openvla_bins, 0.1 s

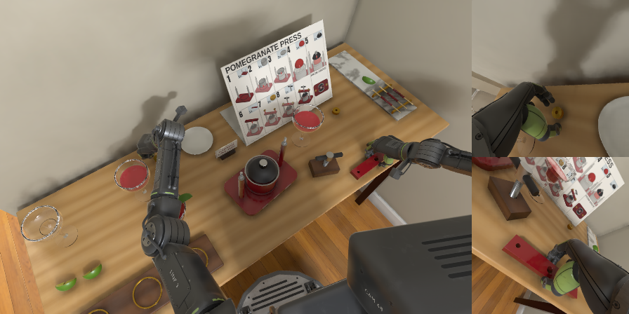R 490 9 1021, 12 42 90, -57 -71 41, 30, tips 15 25 124, 24 70 125, 6 70 125, -10 40 63, -21 39 57. L -272 -12 1014, 2 50 86, 94 28 -19, 44, tips 15 -17 124, 24 -76 125, 7 -77 125, -10 -40 66, -22 -39 59. Base. Camera 915, -2 -50 -87

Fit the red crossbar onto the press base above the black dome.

128 127 126 128 128 128 40 128 128 128 128 128 128 128 127 128 128 128 128 128 129 127 128 128 128 128 128 128 118 128 128 128 128 128 128 128 128 128 128 128 128 128 128 128 128 128 128
